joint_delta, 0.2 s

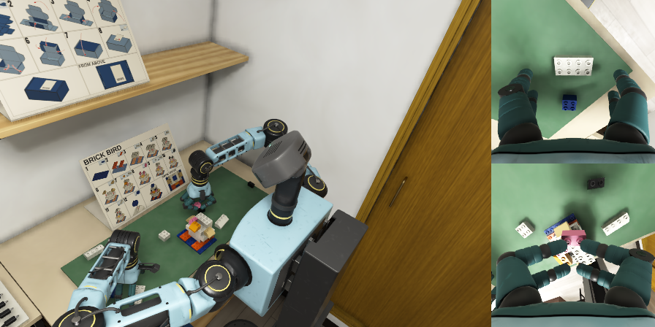R joints 105 33 -105 110 -80 79 14, 418 -78 131, 0 0 -100, -49 -87 0, 14, tips 19 -14 109, 19 16 109, -19 12 107, -19 -11 107. L joints 106 74 -121 130 84 -76 4, 360 270 60, -1 0 -100, -62 78 0, 112, tips 19 66 131, 19 -66 131, -19 -66 131, -19 66 131. Torso joints 659. Base. Camera -180 582 1027, 43 -68 -59, -78 -61 14

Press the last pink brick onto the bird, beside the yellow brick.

R503495516557499504444486t500503498i500495497m500500500r500500500 L499500500500499501500500t500500501i500500500m500500500r500500500 B500500500
